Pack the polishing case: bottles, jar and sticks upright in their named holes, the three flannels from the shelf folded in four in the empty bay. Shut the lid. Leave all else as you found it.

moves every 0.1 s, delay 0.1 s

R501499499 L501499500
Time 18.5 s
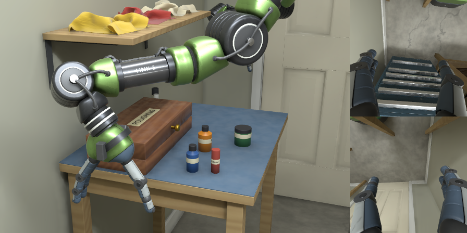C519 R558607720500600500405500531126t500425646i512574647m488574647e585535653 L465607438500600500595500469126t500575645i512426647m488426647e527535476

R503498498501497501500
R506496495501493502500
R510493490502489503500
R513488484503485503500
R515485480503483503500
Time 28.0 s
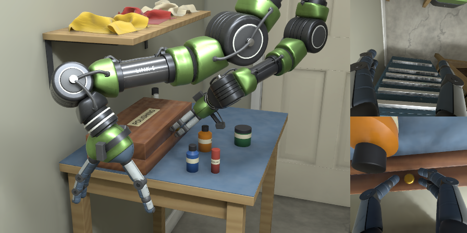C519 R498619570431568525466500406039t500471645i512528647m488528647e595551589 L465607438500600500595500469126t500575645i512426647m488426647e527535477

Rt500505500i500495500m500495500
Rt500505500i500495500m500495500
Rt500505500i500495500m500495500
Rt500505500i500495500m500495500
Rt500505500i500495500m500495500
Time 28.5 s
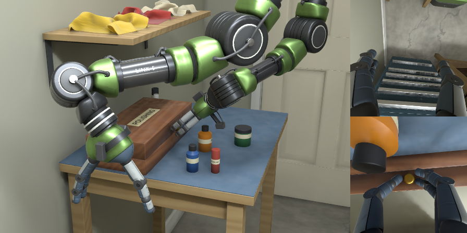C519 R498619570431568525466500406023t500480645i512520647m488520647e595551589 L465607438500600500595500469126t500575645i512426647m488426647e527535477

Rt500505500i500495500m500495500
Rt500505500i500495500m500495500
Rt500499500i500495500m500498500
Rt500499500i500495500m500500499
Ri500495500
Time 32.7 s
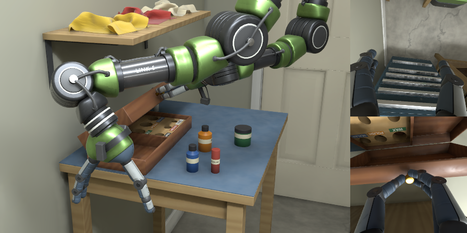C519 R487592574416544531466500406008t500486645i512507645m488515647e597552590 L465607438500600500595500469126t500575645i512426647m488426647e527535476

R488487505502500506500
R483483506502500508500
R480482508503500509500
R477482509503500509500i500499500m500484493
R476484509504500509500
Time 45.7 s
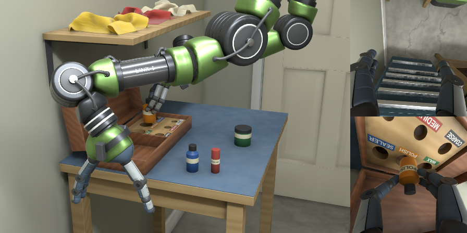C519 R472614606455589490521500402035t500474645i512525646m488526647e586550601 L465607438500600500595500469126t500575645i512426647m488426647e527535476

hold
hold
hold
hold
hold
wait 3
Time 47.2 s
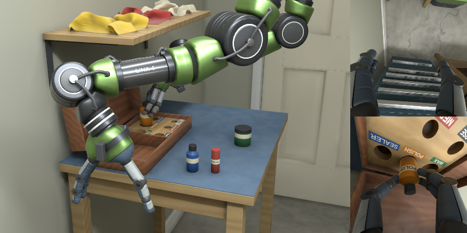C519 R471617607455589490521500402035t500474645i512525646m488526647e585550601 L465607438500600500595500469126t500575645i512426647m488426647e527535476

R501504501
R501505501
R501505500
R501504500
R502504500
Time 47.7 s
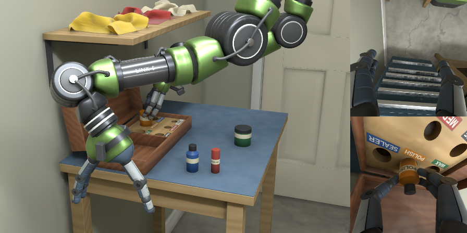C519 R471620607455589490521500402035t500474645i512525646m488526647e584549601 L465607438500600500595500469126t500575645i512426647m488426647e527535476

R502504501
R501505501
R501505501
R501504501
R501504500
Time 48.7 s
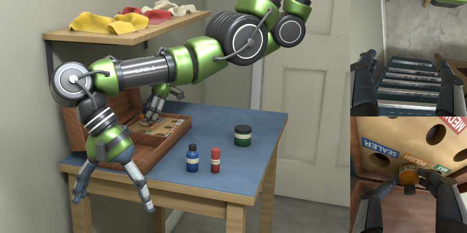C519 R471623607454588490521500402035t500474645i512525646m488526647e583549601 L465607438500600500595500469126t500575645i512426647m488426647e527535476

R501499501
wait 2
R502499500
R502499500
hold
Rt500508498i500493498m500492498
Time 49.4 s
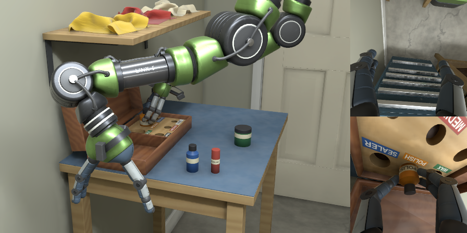C519 R471623607455589490521500402035t500474645i512525646m488526647e583549601 L465607438500600500595500469126t500575645i512426647m488426647e527535476

Rt500502500i500498500m500498500
Rt500499500i500501500m500501500
Rt500498500i500502500m500502500
Rt500497500i500504500m500504500
Rt500496500i500505500m500505500
Rt500492500i500508500m500508500
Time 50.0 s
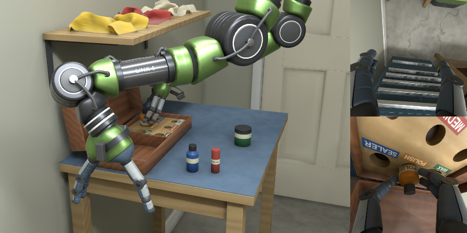C519 R471623607455589490521500402043t500469645i512529647m488530647e583549601 L465607438500600500595500469126t500575645i512426647m488426647e527535476

Rt500494500
Rm500504500
hold
Rt500499500
Ri500501500
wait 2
R507490502t500495500i500505500m500505500
R514481503t500488500i500512500m500512500
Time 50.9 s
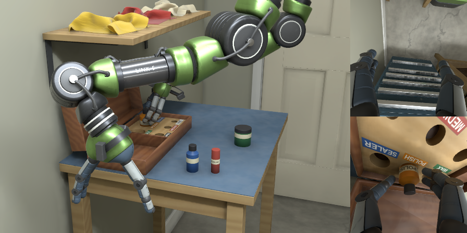C519 R471623607455589490521500402056t500463645i512536646m488536647e584549601 L465607438500600500595500469126t500575645i512426647m488426647e527535476

R527475506
R538477507
R547482503500499500500
R551486498500497500500
R552489491500494500500i500501500
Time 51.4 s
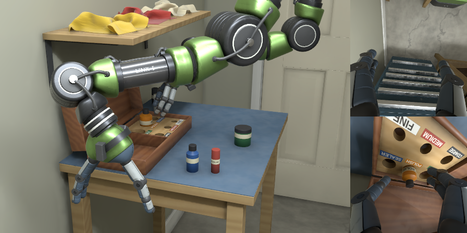C519 R485614609455589490521500402078t500452645i512547647m488547647e602554603 L465607438500600500595500469126t500575645i512426647m488426647e527535476

R552490488500493499500
R552490485500493499500
R551490484500493499500
R552490484500492499500
R552491484500492499500
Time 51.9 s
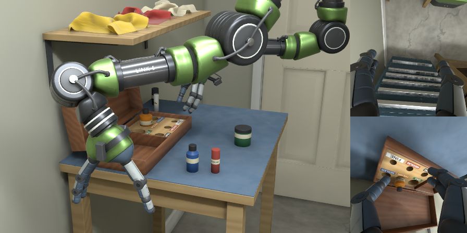C519 R507610603457589486531500405079t500451645i512548647m488547647e625554605 L465607438500600500595500469126t500575645i512426647m488426647e527535476

R552494483500494499500
R551498481500495499500
R550501479500496499500
R550503478500496500500
R550504478499496500500
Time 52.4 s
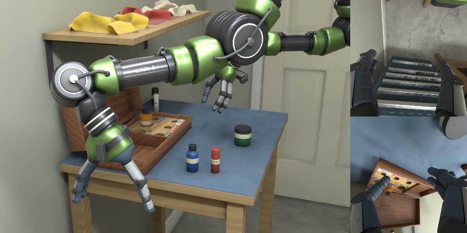C519 R529608595459590483539500408079t500451645i512548647m488547647e643550612 L465607438500600500595500469126t500575645i512426647m488426647e527534476

R550505479499496500500
R546504480499496500500
R543504482
R535503485500497500500
R528502489
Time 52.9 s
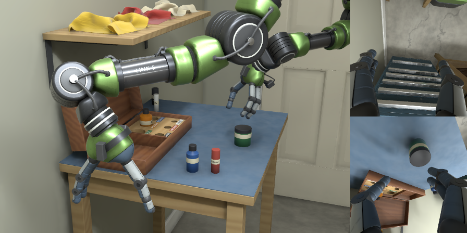C519 R549610586460589481543500410079t500451645i512548647m488547647e650544628 L465607438500600500595500469126t500575645i512426647m488426647e527534476

R517501493
hold
hold
hold
hold
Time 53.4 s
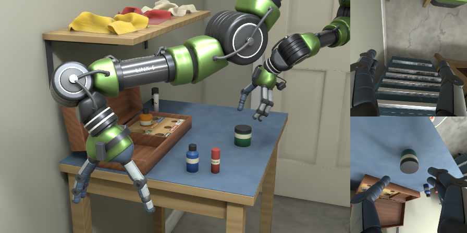C519 R554611584460590480545500411079t500451645i512548647m488547647e650543633 L465607438500600500595500469126t500575645i512426647m488426647e527534476

hold
hold
R501500500
hold
hold
R502500500
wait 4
R499506499t500505500i500495500m500495500
R497512498
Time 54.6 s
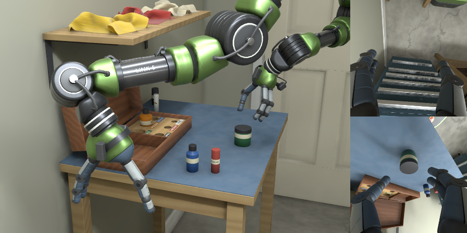C519 R554611583460590480545500411077t500452645i512547647m488547647e649543633 L465607438500600500595500469126t500575645i512426647m488426647e527534476

R495519497i500495500
R494523496t500504500
R494525496t500501500i500499500
R494524496
R496520497
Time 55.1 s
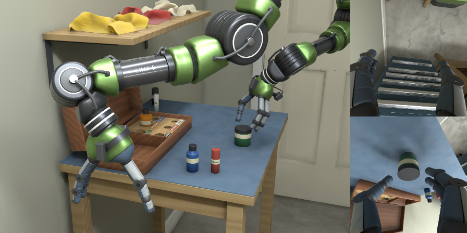C519 R552621582460590480545500411068t500457645i512542647m488543647e646545629 L465607438500600500595500469126t500575645i512426647m488426647e527534476

R497515497
R499509499
hold
hold
hold
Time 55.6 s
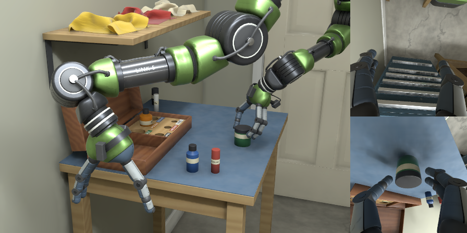C519 R550625581460590480545500411067t500458645i512542647m488542647e644546627 L465607438500600500595500469126t500575645i512426647m488426647e527534476

Rt500504500i500496500m500496500
Rt500505500i500495500m500495500
Rt500505500i500495500m500495500
Rt500505500i500495500m500495500
Rt500505500i500495500m500495500
Rt500505500i500495500m500495500
Rt500505500i500495500m500495500
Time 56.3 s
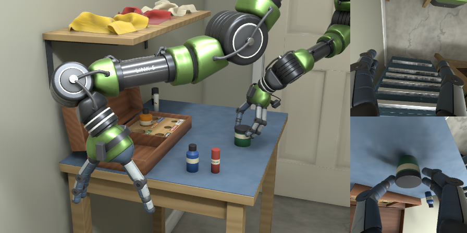C519 R550625581460590480545500411052t500465645i512534647m488534647e644546627 L465607438500600500595500469126t500575645i512426647m488426647e527534476

Rt500499500i500495500m500495500
Ri500499500m500499500
Rt500506499i500497499m500496499
Rt500513498i500494499m500493499
Rt500517496i500490498m500490498
hold
Ri500488498m500488498
Rm500488497
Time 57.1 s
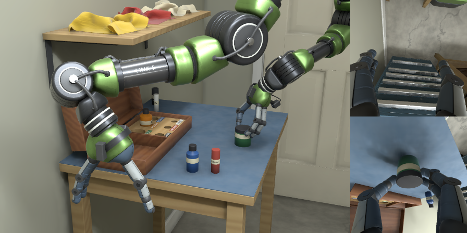C519 R550625581460590480545500411046t500469645i512532646m488532647e644546627 L465607438500600500595500469126t500575645i512426647m488426647e527534476

hold
hold
R497490501
R491481501
R483471501
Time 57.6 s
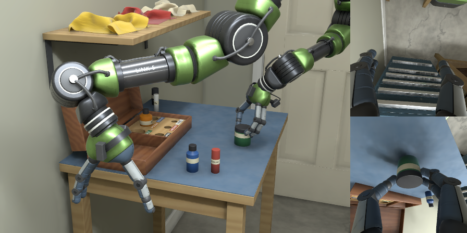C519 R549622581460590480545500411046t500468645i512532647m488532647e644547627 L465607438500600500595500469126t500575645i512426647m488426647e527534476

R475468501
R465473500
R457481499
R452488498
R451491498
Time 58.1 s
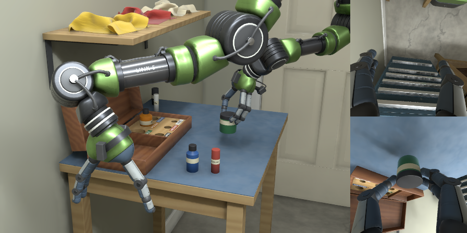C519 R534613580461590480545500411046t500468645i512532647m488532647e639550617 L465607438500600500595500469126t500575645i512426647m488426647e527534476

R452492499
R452492499
R452493499
R452494500
R452496503
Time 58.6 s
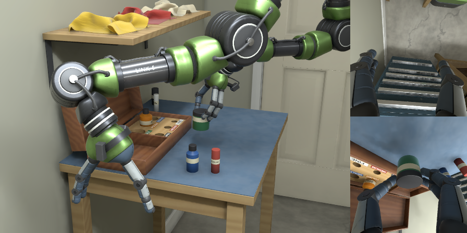C519 R512610579461590480545500411046t500468645i512532647m488532647e622554607 L465607438500600500595500469126t500575645i512426647m488426647e527535476

R451498506
R451500508
R452501508
R452502510
R453503512
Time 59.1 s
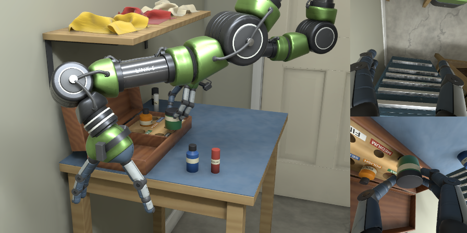C519 R490611582461590480545500411046t500468645i512532647m488532647e603554600 L465607438500600500595500469126t500575645i512426647m488426647e527535476

R454504514
R455505516
R459506516
R463507515
R472508512
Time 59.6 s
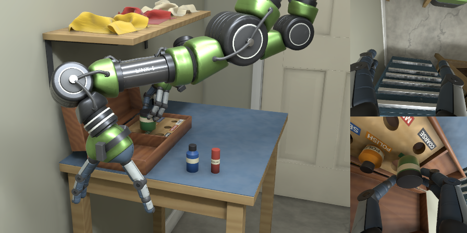C519 R471614588461590480545500411046t500468645i512532647m488532647e585549598 L465607438500600500595500469126t500575645i512426647m488426647e527535477

R481509509
R490506505
hold
hold
hold
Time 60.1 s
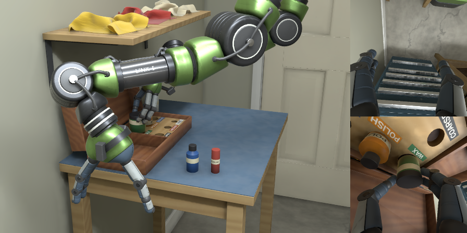C519 R465616590460590480545500411046t500468645i512532647m488532647e579547598 L465607438500600500595500469126t500575645i512426647m488426647e527535477

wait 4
R502499501
hold
hold
R501499501
R500500501
R499502502
R500503502
R501504501
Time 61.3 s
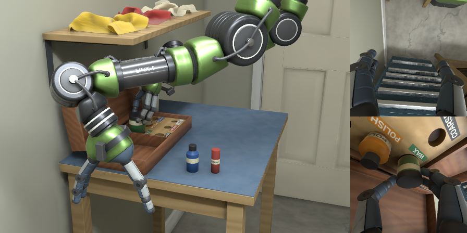C519 R465617590460590480545500411046t500468645i512532647m488532647e578547598 L465607438500600500595500469126t500575645i512426647m488426647e527535476

R501504500
R501504500
R501504500
R502505501
R502505501
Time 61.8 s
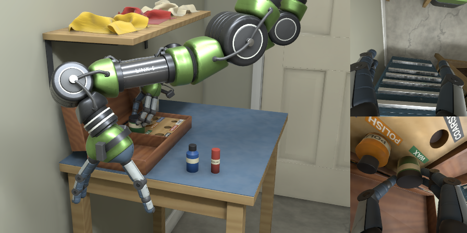C519 R465620590460590480545500411046t500468645i512532647m488532647e578547598 L465607438500600500595500469126t500575645i512426647m488426647e527535476

R502505501
R501504501
R501504501
R501504500
R502504500
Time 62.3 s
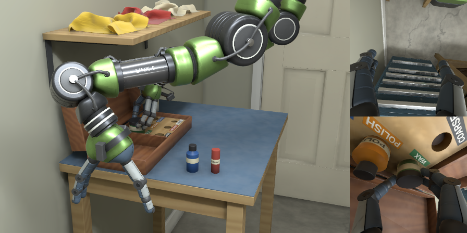C519 R464622590460590480545500411046t500468645i512532647m488532647e577546598 L465607438500600500595500469126t500575645i512426647m488426647e527535476

R502504500
R502504501
R501503501
R501503501
R502503501
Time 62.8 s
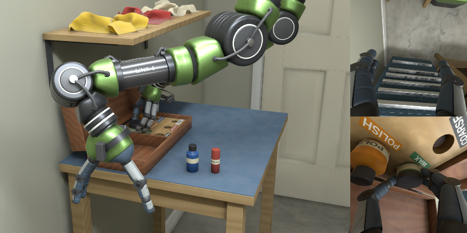C519 R464624590460590480545500411046t500468645i512532647m488532646e576546598 L465607438500600500595500469126t500575645i512426647m488426647e527535476

R502499501
hold
hold
hold
hold
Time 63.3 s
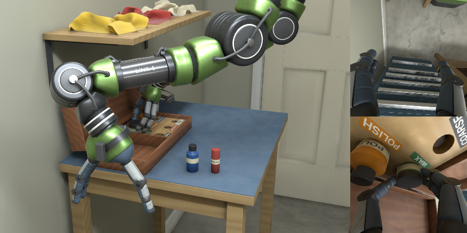C519 R465624590460590480545500411046t500468645i512531647m488532646e576546598 L465607438500600500595500469126t500575645i512426647m488426647e527535477

hold
Rt500510498i500491498m500491498
Rt500503500i500497500m500497500
Rt500499500i500501500m500501500
Rt500498500i500502500m500502500
Rt500497500i500503500m500503500
Rt500496500i500504500m500504500
Rt500494500i500506500m500506500
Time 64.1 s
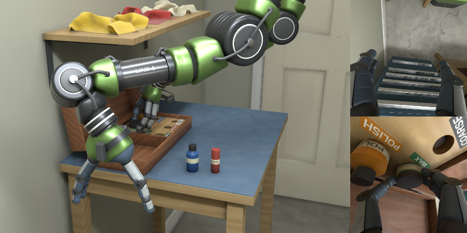C519 R465624590460590480545500411053t500464645i512535647m488535647e576546598 L465607438500600500595500469126t500575645i512426647m488426647e527535477

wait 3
Ri500501500
hold
hold
Rt500499500
hold
hold
R501498501
hold
hold
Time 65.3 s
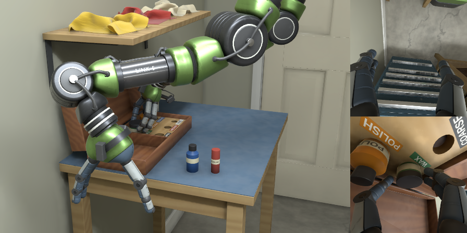C519 R465623590460590480545500411063t500459645i512540647m488540647e576546598 L465607438500600500595500469126t500575645i512426647m488426647e527535477

hold
R506490502
R513481503
R525476498
R536477490500501500500
R540481478500503500500
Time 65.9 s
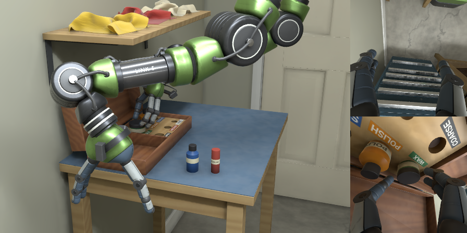C519 R469618590460590480545500411063t500459645i512540647m488540647e586550599 L465607438500600500595500469126t500575645i512426647m488426647e527535476

R539485469500506500500
R535488462499508500500
R534489460499509500500
R533489459500509500500
R534489459500508499500
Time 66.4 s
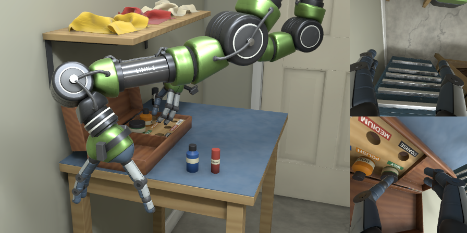C519 R485612576458589484535500406063t500459645i512540647m488540647e597552597 L465607438500600500595500469126t500575645i512426647m488426647e527535476

R533489459500508499500
R533490459500509499500
R531494457499510500500
R528498454499510500500
R525502453500510500500
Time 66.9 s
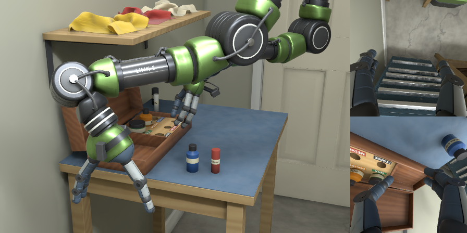C519 R499608558457590490522500402063t500459645i512540647m488540647e599552593 L465607438500600500595500469126t500575645i512426647m488426647e527535477

R524503453500510499500
R522503455500510499500
R521503459499509499500
R518503467499507500500
R514502474500505500500
